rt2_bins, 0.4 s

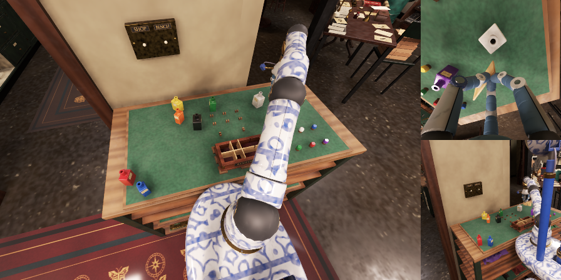R 584 -356 127, 1 0 -100, 57 -82 0, 0, tips 0 -9 144, 5 4 145, -4 4 145. Base. Head -15 55. Camera 10 132 662, 55 -15 -82, -26 -97 0

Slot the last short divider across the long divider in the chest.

0 85 168 155 126 132 91 147 128 128 128 128 128 128 128 128 128 128 128 128 128 128
